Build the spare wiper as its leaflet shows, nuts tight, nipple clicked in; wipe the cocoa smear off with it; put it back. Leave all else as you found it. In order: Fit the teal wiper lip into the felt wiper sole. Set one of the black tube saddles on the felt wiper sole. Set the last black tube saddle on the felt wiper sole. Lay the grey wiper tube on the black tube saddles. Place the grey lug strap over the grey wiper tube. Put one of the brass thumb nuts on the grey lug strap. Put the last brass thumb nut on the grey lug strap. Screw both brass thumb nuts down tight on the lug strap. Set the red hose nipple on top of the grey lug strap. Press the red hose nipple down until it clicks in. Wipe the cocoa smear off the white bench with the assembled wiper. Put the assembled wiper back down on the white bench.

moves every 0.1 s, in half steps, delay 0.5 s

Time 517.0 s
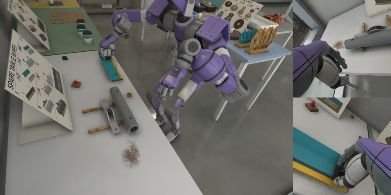C541 R459654511500600500406500466028t514521625i524564625m506565625r490543555e470618594 L538632405499600500555500584018t515470624i524437626m506437626r490460566e616622413

R500454500500504500500t501499500r500499505e490484487
R500430500500504500500m500504500r500499505
R498418498500506500500t501502499m501500500r500499505
R488414498500514500500r500499504e479472463
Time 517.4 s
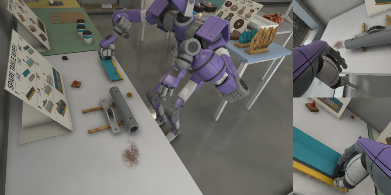C541 R459654511500600500406500466034t514519625i524567626m506567625r490543555e470618594 L538632405499600500555500584018t515470624i524437626m506437626r490460566e616622413

R469422498502524498500m500499500r500499503e477458465
R439456497502540498500e481456464
R414494492500554500500e485466466
R400520490500560502500e486474462
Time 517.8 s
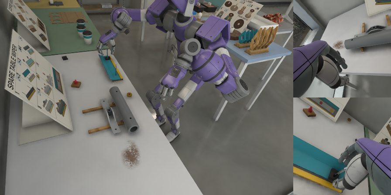C541 R459642511500600500405500469045t515516625i524576626m506577625r490542562e467614590 L538632405499600500555500584018t515470624i524437626m506437626r490460566e616622413

R396532493500562502500e488476455
R394536493500564502500e487476449
R392536491500564502500e487482437
R394534491500562502500e489496425
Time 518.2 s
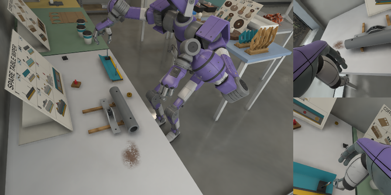C541 R449630511501600500400501492044t515518624i524576626m506576625r490540566e463606582 L538632405499600500555500584018t515470624i524437626m506437626r490460566e616622413

R394534491500562502500e493504412
R404534492501558504500
R416532492501550504500
R437534497501538504500
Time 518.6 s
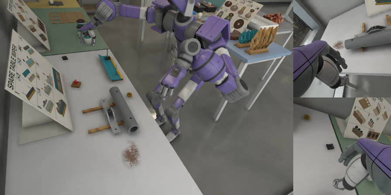C541 R427636509501600500408501538044t515518624i524576626m506576625r490540566e460601571 L538632405499600500555500584018t515470624i524437626m506437626r490460566e616622413

R462538499501522504500
R482534501501510504500
R492518499500504502500
hold
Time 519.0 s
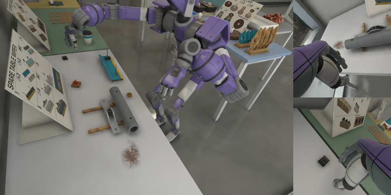C541 R405642507502600500433501574044t515518624i524576626m506576625r490540566e460601551 L538632405499600500555500584018t515470624i524437626m506437626r490460566e615622413

R500502500
hold
hold
hold
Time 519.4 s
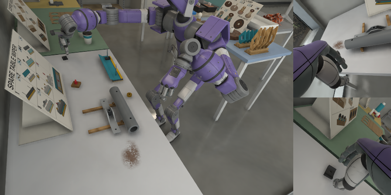C541 R398648507500600500445500584044t515518624i524576626m506576625r490540566e461603543 L538632405499600500555500584018t515470624i524437626m506437626r490460566e616622413

R492514501
R486526502
R488534502
R492534501
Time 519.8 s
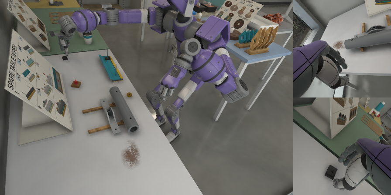C541 R398649507500600500445500584044t515518624i524576626m506576625r490540566e461603543 L538632405499600500555500584018t515470624i524437626m506437626r490460566e616622413

R496532503
R498524500
R500514500
hold
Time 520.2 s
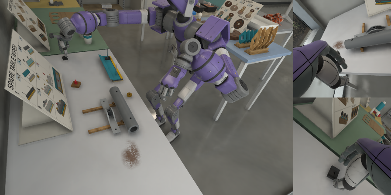C541 R396653507500600500445500584044t515518624i524576626m506576625r490540566e462605541 L538632405499600500555500584018t515470624i524437626m506437626r490460566e616622413

hold
Rt500502500i500497500m500497500
Rt500504500i500494500m500495500
Rt500504500m500495500
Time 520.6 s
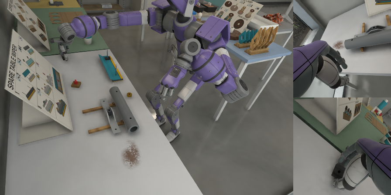C541 R395659507500600500445500584044t515518624i524576626m506576625r490540566e462608540 L538632405499600500555500584018t515470624i524437626m506437626r490460566e616622413

Rt500504500i500494500m500495500
Rt500503500i500494500m500495500
Rt500503500i500494500m500495500
Rt500499500i500494500m500495500
Rt500501500i499498500m500499500
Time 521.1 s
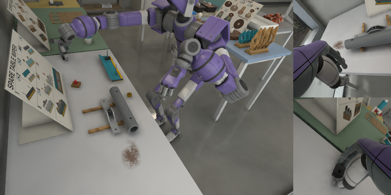C541 R395659507500600500445500584036t515521624i524571626m506571625r490540566e462608540 L538632405499600500555500584018t515470624i524437626m506437626r490460566e616622413

Rt500507499i499497499m500499499r500500499
Rt501513497i499497498m500498498r500500497
Rt501513497i499495498m500496498
Rt501512498i499493498m500494498r500500497
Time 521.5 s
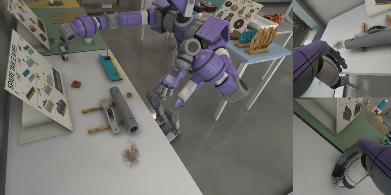C541 R395659508500600500445500584030t515521624i524566626m506566626r490540566e462608540 L538632405499600500555500584018t515470624i524437626m506437626r490460566e616622413

Rr500500497
hold
Rr500501497
R500498500t501514497
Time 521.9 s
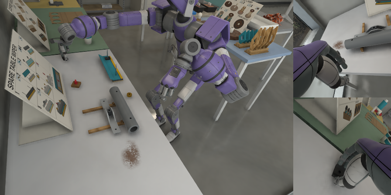C541 R395659507500600500445500584028t515524624i524566625m506567625r490540563e462608540 L538632405499600500555500584018t515470624i524437626m506437626r490460566e616622413

R509482495500494500500t502517496i499491498m500493498r500501497
R523460491500486500500
R548444481500474500500t502518496m499492498r500501498e490476556
R571438472500462500500m499492497
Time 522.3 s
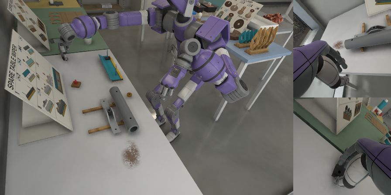C541 R395659507500600500445500584028t515523624i524565625m506566625r490541560e462608540 L538632405499600500555500584018t515470624i524437626m506437626r490460566e616622413

R582434468500454498500
R588430465500450498500
R590430465500450498500e497458535
R590434463500450498500e500436528
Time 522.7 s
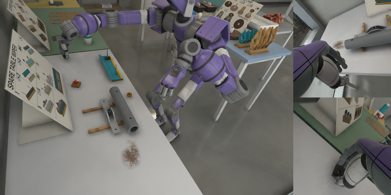C541 R401651505500600500436500577027t515524624i524565626m506566625r490542557e460605548 L538632405499600500555500584018t515470624i524437626m506437626r490460566e616622413

R594444462502450498500e505430518
R601456459502448498500e505450507
R605476457500448498500e502478502
R607492454499448496500e501492492
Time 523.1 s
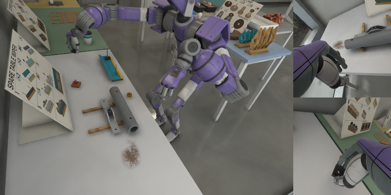C541 R419636497499600500413499550027t515524624i524566626m506566625r490543556e459599558 L538632405499600500555500584018t515470624i524437626m506437626r490460566e616623413

R607502454500448498500
R609512454500448498500
R605520459502452498500
R595522460502456498500
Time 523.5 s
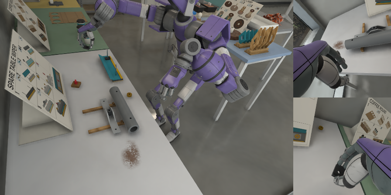C541 R440627489499600500401499514027t515524624i524566626m506566625r490543556e460589560 L538632405499600500555500584018t515470624i524437626m506437626r490460566e616622413

R568522470500468498500e501504476
R546522481500480498500
R519514493500492498500
R506506497
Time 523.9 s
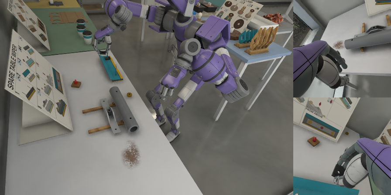C541 R464629479499600500403499476027t515524624i524566626m506566625r490543556e460589555 L538632405499600500555500584018t515470624i524437626m506437626r490460566e616622413

hold
hold
R505506491
R512510482
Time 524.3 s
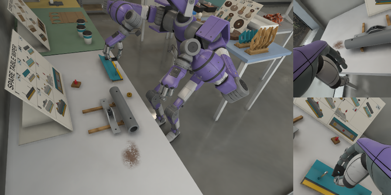C541 R474633475500600500408500460027t515524624i524566626m506566625r490543556e460590551 L538632405499600500555500584018t515470624i524437626m506437626r490460566e616622413

R513512480
R512510482t500517495i499490497r500501499
R507506489
hold
hold
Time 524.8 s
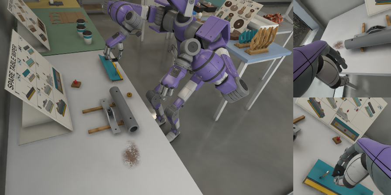C541 R475634474500600500408500460027t515524624i524566626m506566625r490543556e460591549 L538632405499600500555500584018t515470624i524437626m506437626r490460566e616622413

hold
R500504500
R500508500t502518496i498491498
R500512500
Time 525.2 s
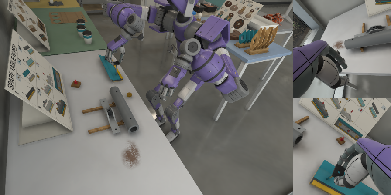C541 R477636471500600500408500460027t514524624i524565625m506566625r490543555e461592545 L538632405499600500555500584018t515470624i524437626m506437626r490460566e616622413

R500512500
R500512500
R500512500
R500512500
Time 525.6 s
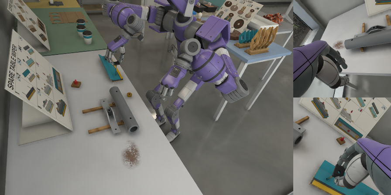C541 R477637471500600500408500460027t514524624i524565625m506566625r490543555e461592546 L538632405499600500555500584018t515470624i524437626m506437626r490460566e616622413

R500510500
R500510500
R500512500
hold
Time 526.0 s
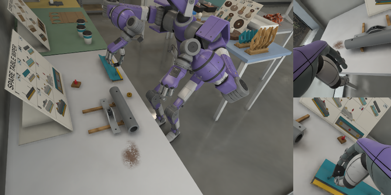C541 R477639471500600500408500460027t514524624i523565626m506566625r490543555e461594545 L538632405499600500555500584018t515470624i524437626m506437626r490460566e616622413

hold
hold
R500522500e500504500
R500546500
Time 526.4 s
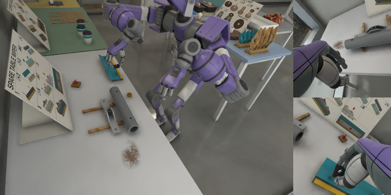C541 R477641471500600500408500460027t514524624i523565626m506566625r490543555e461595545 L538632405499600500555500584018t515470624i524437626m506437626r490460566e616622413

R500554500t503518495
R500548500
R500528500
hold
